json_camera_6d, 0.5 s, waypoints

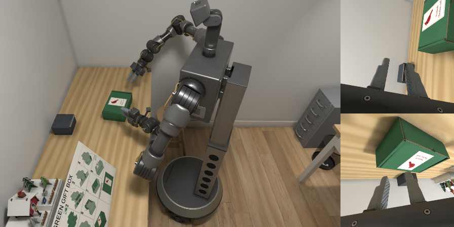R -287 -239 1634, -60 78 17, 62 59 -53, 30. L -281 -12 1376, -80 -37 47, 6 74 67, 30. Base. Camera 1976, 5 -70 -71
{"right": {"position": [-0.287, -0.239, 1.634], "rotation": [0.513, 0.208, 0.832, 0.616, 0.585, -0.527], "gripper": 0.030}, "left": {"position": [-0.281, -0.012, 1.376], "rotation": [0.600, -0.565, 0.566, 0.057, 0.736, 0.675], "gripper": 0.030}, "base": [0.000, 0.000, 0.000]}

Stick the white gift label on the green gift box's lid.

{"right": {"position": [-0.280, -0.262, 1.647], "rotation": [0.514, 0.207, 0.832, 0.617, 0.584, -0.527], "gripper": 0.030}, "left": {"position": [-0.280, -0.013, 1.377], "rotation": [0.599, -0.566, 0.567, 0.055, 0.735, 0.675], "gripper": 0.030}, "base": [0.000, 0.000, 0.000]}
